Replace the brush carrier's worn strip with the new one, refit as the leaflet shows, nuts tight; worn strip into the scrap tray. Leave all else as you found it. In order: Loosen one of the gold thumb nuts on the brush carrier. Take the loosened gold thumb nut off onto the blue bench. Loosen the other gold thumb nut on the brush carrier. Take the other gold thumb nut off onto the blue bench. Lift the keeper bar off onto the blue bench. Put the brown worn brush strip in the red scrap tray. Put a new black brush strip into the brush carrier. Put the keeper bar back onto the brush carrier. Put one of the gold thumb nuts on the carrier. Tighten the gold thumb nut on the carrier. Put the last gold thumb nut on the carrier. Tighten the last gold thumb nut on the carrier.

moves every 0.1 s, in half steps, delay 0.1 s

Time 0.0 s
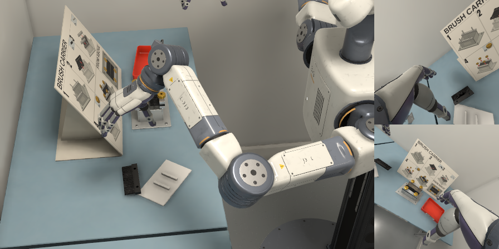C541 R509705620500600500401500488096t515488623i521606624m504606625r487607622l472604602e589687676 L461726509500600500599500512096t515512623i521394624m504394625r487393622l472396602e529712449

hold
R500498500 L500496500
R500490500e500488500 L500490500e500490500
R500478500e500478500 L500478500e500478500
R500466500e500466500 L500466500e500466500
R500458500e500458500 L500458500e500458500
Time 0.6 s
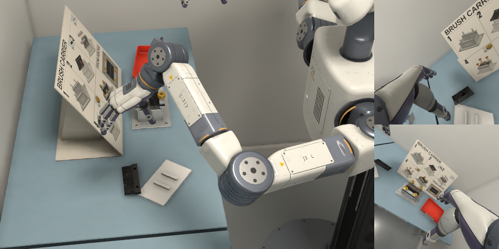C541 R509704620500600500401500488096t515488623i521606624m504606625r487607622l472604602e589685676 L461725509500600500599500512096t515512623i521394624m504394625r487393622l472396602e529710449

R500448500e501450498 L500448500e499450502
R500446500e501448498 L500446500e499450502
R500450500e501452498 L500450500e499452502
R500454500e500454500 L500452500e500454500
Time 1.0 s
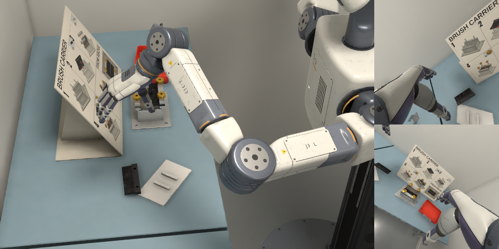C541 R509693620500600500401500488096t515488623i521606624m504606625r487607622l472604602e589675676 L461714509500600500599500512096t515512623i521394624m504394625r487393622l472396602e529701449

R500456500e500456500 L500456500e500456500
R500456500e500458500 L500458500e500456500
R500458500e500460500 L500460500e500460500
R500460500e500460500 L500460500e500460500
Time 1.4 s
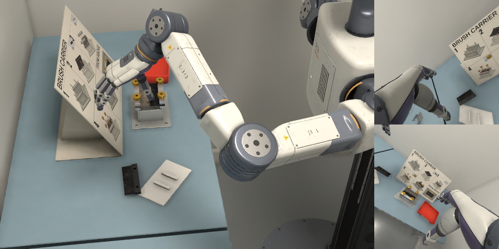C541 R509683620500600500401500488096t515488623i521606624m504606625r487607622l472604602e589665676 L461704509500600500599500512096t515512623i521394624m504394625r487393622l472396602e529691449

R500460500e500458500 L500460500e500460500
R500458500e500458500 L500456500e500456500
R500460500e500460500 L500458500e500458500
R500462500e499462502 L500462500e500462500
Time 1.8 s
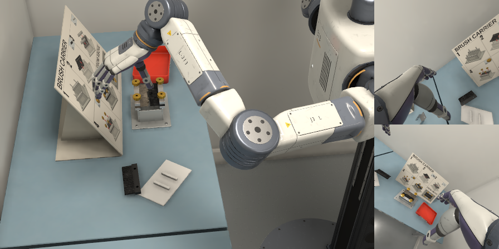C541 R509674620500600500401500488096t515488623i521606624m504606625r487607622l472604602e589657676 L461695509500600500599500512096t515512623i521394624m504394625r487393622l472396602e529682449

R500460500e500458500 L500462500e500460500
R500456500e500456500 L500456500e500456500
R500456500e500456500 L500456500e500456500
R500458500e500458500 L500458500e500458500
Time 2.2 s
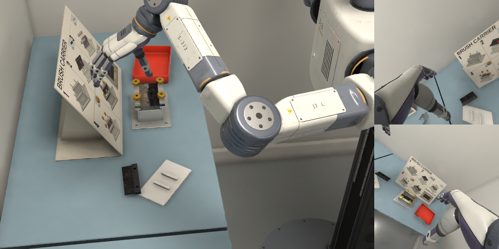C541 R509666620500600500401500488096t515488623i521606624m504606625r487607622l472604602e589648676 L461687509500600500599500512096t515512623i521394624m504394625r487393622l472396602e529674449

R500460500e500460500 L500460500e500460500
R500460500e500460500 L500460500e500460500
R500468500e498466503 L500468500e501464498
R500480500e496476505 L500480500e501472496
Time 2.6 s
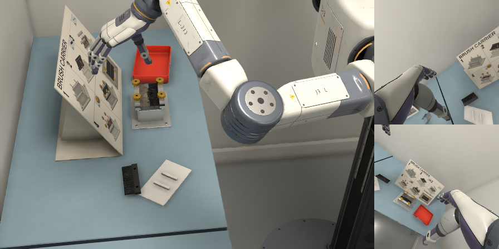C541 R509658620500600500401500488096t515488623i521606624m504606625r487607622l472604602e589639676 L461679509500600500599500512096t515512623i521394624m504394625r487393622l472396602e529665449

R500490500 L500490500
hold
hold
hold
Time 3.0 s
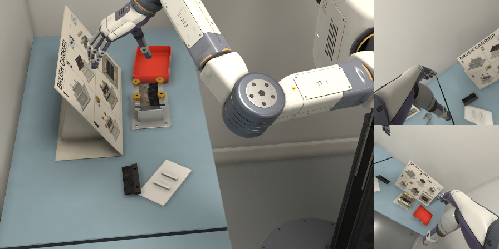C541 R509654620500600500401500488096t515488623i521606624m504606625r487607622l472604602e589636677 L461676509500600500599500512096t515512623i521394624m504394625r487393622l472396602e529662449

hold
hold
B500500505
B500500513
B500500524
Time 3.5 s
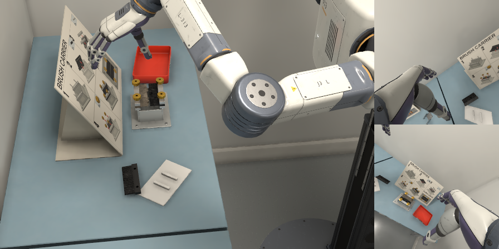C541 R509654619500600500401500488096t515488623i521606624m504606625r487607622l472604602e589636676 L461675509500600500599500512096t515512623i521394624m504394625r487393622l472396602e529661449

B500500535
B500500545
B500500555
B500500563
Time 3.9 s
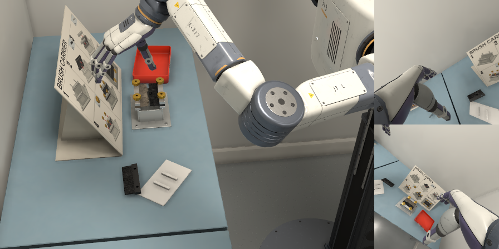C541 R502654609500600500402500478096t515488623i521606624m504606625r487607622l472604602e576636673 L465675494500600500598500522096t515512623i521394624m504394625r487393622l472396602e538661441

B500500569
B500500574
B500500578
B500500582
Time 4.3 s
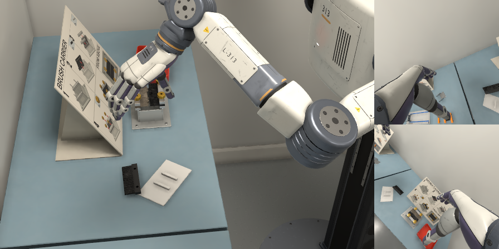C541 R493654589500600500407500462096t515488623i521606624m504606625r487607622l472604602e552636663 L476675470500600500593500538096t515512623i521394624m504394625r487393622l472396602e560662428

B500500584
B500500583
B500500582
B500500579
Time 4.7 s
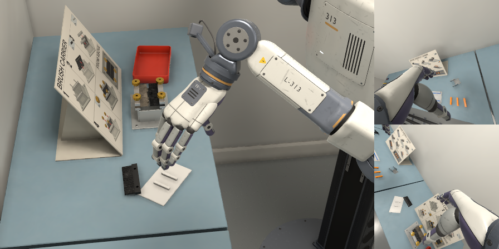C541 R485654555500600500421500439096t515488623i521606624m504606625r487607622l472604602e526636645 L501675435500600500579500561096t515512623i521394624m504394625r487393622l472396602e589662418

B500500574
B500500568
B500500561
B500500553
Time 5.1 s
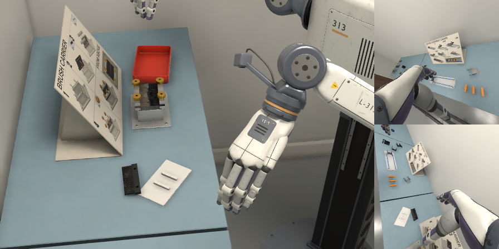C541 R486654526500600500436500423096t515488623i521606624m504606625r487607622l472604602e506636623 L527675413500600500564500577096t515512623i521394624m504394625r487393622l472396602e618662416

B500500545
B500500534
B500500524
B500500513
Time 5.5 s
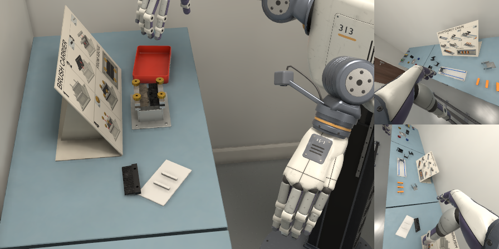C541 R490654511500600500446500416096t515488623i521606624m504606625r487607622l472604602e496636607 L544675403500600500554500584096t515512623i521394624m504394625r487393622l472396602e635662417

hold
hold
hold
hold
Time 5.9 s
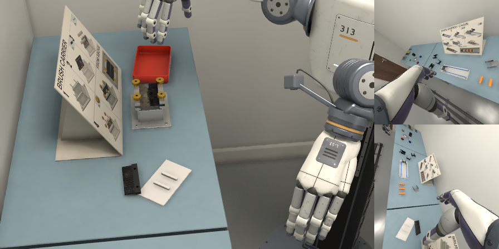C541 R491654506500600500449500414096t515488623i521606624m504606625r487607622l472604602e495636605 L549675401500600500551500586096t515512623i521394624m504394625r487393622l472396602e638661418

hold
hold
Rr500499500
Ri501500500m501500500r500480501l501492504
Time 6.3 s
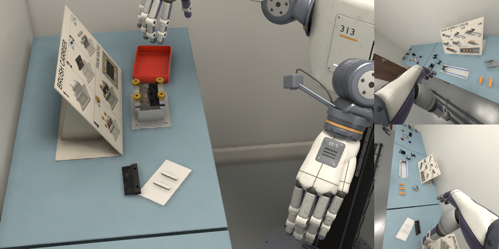C541 R491654507500600500449500414096t515488623i521606624m504606625r487607622l472604602e495636605 L549675401500600500551500586096t515512623i521394624m504394625r487393622l472396602e638661418

Ri502500500m502500500r501448487l503463506
Rr502437457l507439486
Ri502500500r502457447l506445457
Rr502485460l505472453
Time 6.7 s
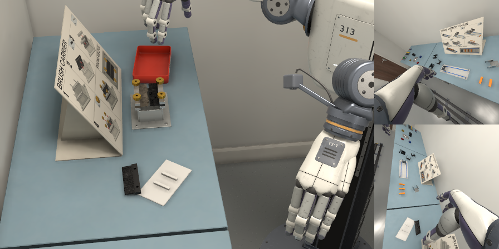C541 R491654507500600500449500414096t515488623i523605624m506606625r488555608l474567608e495636605 L549675401500600500551500586096t515512623i521394624m504394625r487393622l472396602e638661418

Rr501498486l501496471
Rr500500498l500501491
Rr500500498l500501497
R501502498r500500498
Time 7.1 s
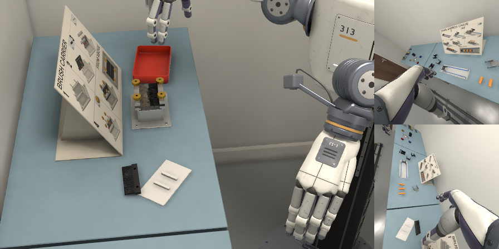C541 R491654507500600500449500414096t515488623i524605624m506606625r490540570l479539561e495636605 L549675401500600500551500586096t515512623i521394624m504394625r487393622l472396602e638661418

R502504497499502494500r500500498l500500499
R505508494496506489500r500500498e502500501
R506512489493510482500e503498502
R509516484492514477500e503496502
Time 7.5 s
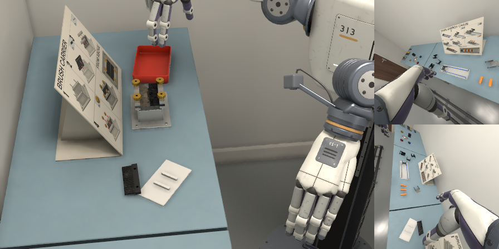C541 R492655506505600498446501416096t515488623i524605624m506606625r490540567l479539560e495636605 L549675401500600500551500586096t515512623i521394624m504394625r487393622l472396602e638661418

R511520481490518470500e503498502
R513522479489522464500e505498504
R512524477488528459500e504498505
R512526474487534451500e505498506
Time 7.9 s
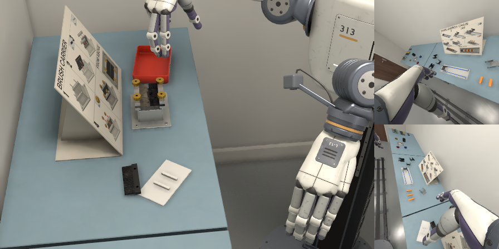C541 R495659501527596489436509424096t515488623i524605624m506606625r490540566l479539560e496636605 L549675401500600500551500586096t515512623i521394624m504394625r487393622l472396602e638662418

R509526472486538445500e505498506
R503524472484544441500e508498506
R497522470485550437500e508498509
R490520473485558429500e510498510
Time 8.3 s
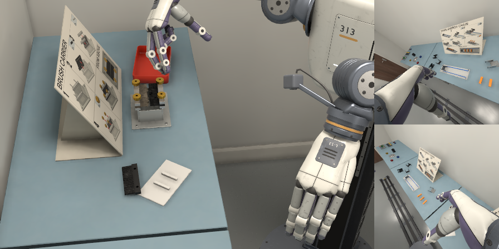C541 R497664494556576467424531442096t515488623i524605624m506606625r490540566l479539560e497635607 L549675401500600500551500586096t515512623i521394624m504394625r487393622l472396602e638661418

R477520473485564422500e510496510
R465522477485570417500e511496513
R450524483486576415500
R433528493486582411500
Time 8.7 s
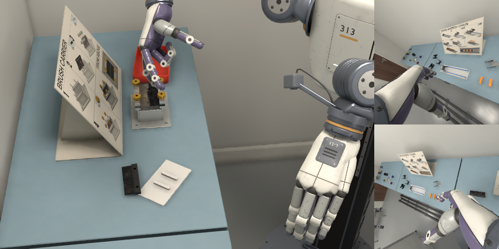C541 R492667488564534431433569473096t515488623i524605624m506606625r490540566l479539560e499634608 L549675401500600500551500586096t515512623i521394624m504394625r487393622l472396602e638661418

R416534505486588408500
R403544520484594404500
R392556539482598403500e518498516
R386568560481602404500e517502517
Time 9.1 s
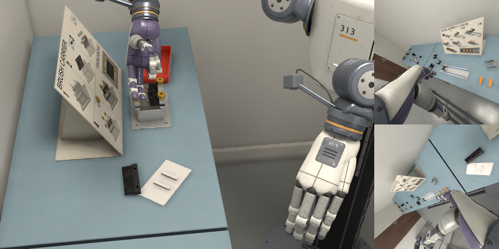C541 R472673489516495401482598492096t515488623i524605624m506606625r490540566l479539560e502634611 L549675401500600500551500586096t515512623i521394624m504394625r487393622l472396602e638661418

R381580584480606403500e517500517
R388594609474612404500e520498517
R399606634473616408500e520498517
R416612654471618414500e521498518
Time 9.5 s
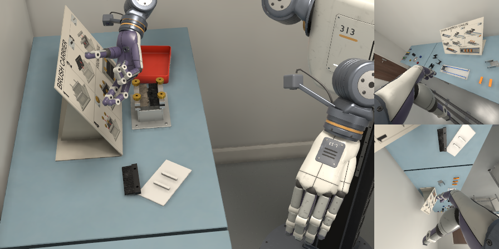C541 R445691508437496422536587466096t515488623i524605624m506606625r490540566l479539560e505635615 L549675401500600500551500586096t515512623i521394624m504394625r487393622l472396602e638661417

R437612670467620421500e523496517
R456616688466626425500e524496518
R481602687463622438500e526498519
R503590681462620447500e526498519
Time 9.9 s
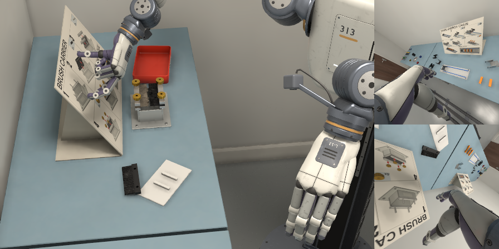C541 R432715547406532493524553419096t515488623i524605624m506606625r490540566l479539560e510635619 L549675401500600500551500586096t515512623i521394624m504394625r487393622l472396602e638662418

R523580671462618457500e526500519
R539568660461616466500e527498517
R546554636459608475500e529502519
R547538604459600482500e529508521
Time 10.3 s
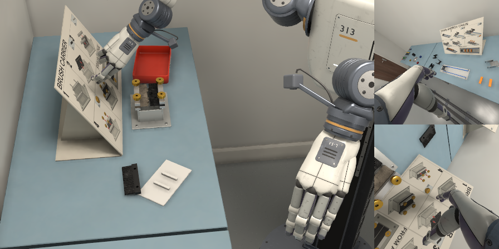C541 R439733584439563548461528412096t515488623i524605624m506606625r490540566l479539560e516636624 L549675401500600500551500586096t515512623i521394624m504394625r487393622l472396602e638661418

R543526574454594488500e529514524
R534514542449586495500
R524506518448578499500
R520502503450572500500
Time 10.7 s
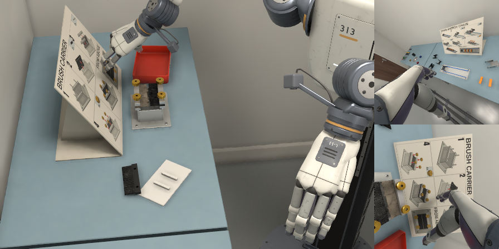C541 R449739599478585549414507449096t515488623i524605624m506606625r490540566l479539560e523638629 L549675401500600500551500586096t515512623i521394624m504394625r487393622l472396602e638661417

R517500497454564501500
R514500495457556501500
R512502494460552500500
R512504494466546499500
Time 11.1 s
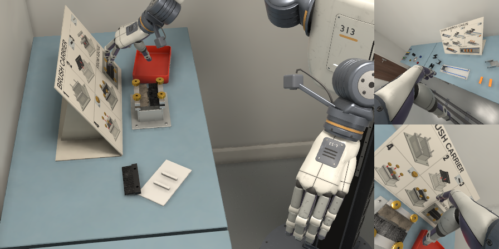C541 R452739597494596527401497487096t515488623i524605624m506606625r490540566l479539560e529645634 L549675401500600500551500586096t515512623i521394624m504394625r487393622l472396602e638661417

R510504493471538499500
R509502494477530498500
R508502496481524499500
R505502496488516499500
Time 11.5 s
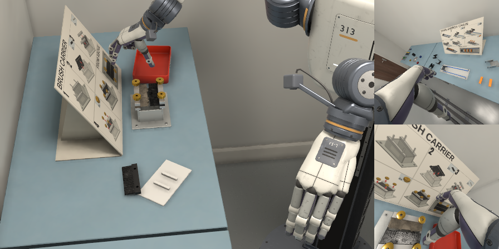C541 R455740595499600506401498517096t515488623i524605624m506606625r490540566l479539560e532650637 L549675401500600500551500586096t515512623i521394624m504394625r487393622l472396602e638661417

R504500498493510500500
R501500498
hold
hold
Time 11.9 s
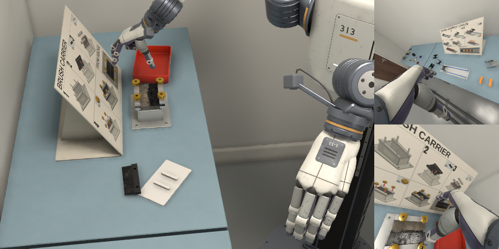C541 R456741595500600500403500525096t515488623i524605624m506606625r490540566l479539560e534651638 L549675401500600500551500586096t515512623i521394624m504394625r487393622l472396602e638661417

hold
R500508500t500509501i500488501m500491500
R500518500t500512501i500485501m500488500
R500530500t500513501i500487500m500488500
R502536501t500512500i500489500m500488500
